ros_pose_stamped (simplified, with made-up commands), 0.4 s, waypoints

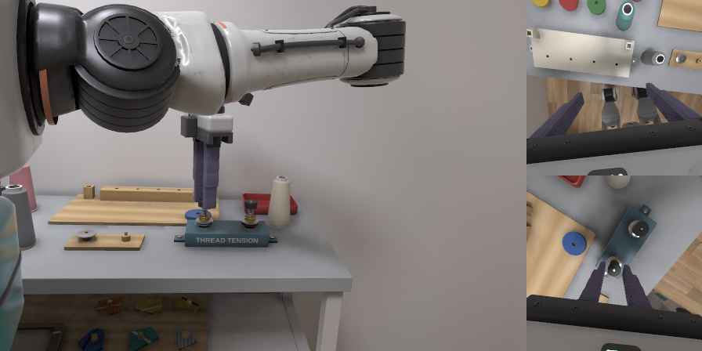R 359 -398 86, 0 0 -100, -99 -14 0, 35. L 369 53 208, 0 0 -100, 0 -100 0, 128. Base. Camera -343 -218 316, 89 -38 -24, -38 -92 6
right_pose: {position: {x: 0.3590, y: -0.3984, z: 0.0857}, orientation: {x: 0.756, y: -0.655, z: 0.001, w: 0.001}}
right_gripper: {position: 0.0352}
left_pose: {position: {x: 0.3686, y: 0.0533, z: 0.2079}, orientation: {x: -1.000, y: 0.000, z: 0.000, w: 0.000}}
left_gripper: {position: 0.1280}
base: {forward: 0.0000, left: 0.0000, turn_left: 0.000}

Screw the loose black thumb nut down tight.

right_pose: {position: {x: 0.3590, y: -0.3986, z: 0.0864}, orientation: {x: 0.973, y: -0.230, z: -0.002, w: 0.000}}
left_pose: {position: {x: 0.3687, y: 0.0533, z: 0.2078}, orientation: {x: -1.000, y: 0.000, z: 0.000, w: 0.000}}
base: {forward: -0.0004, left: 0.0001, turn_left: 0.000}
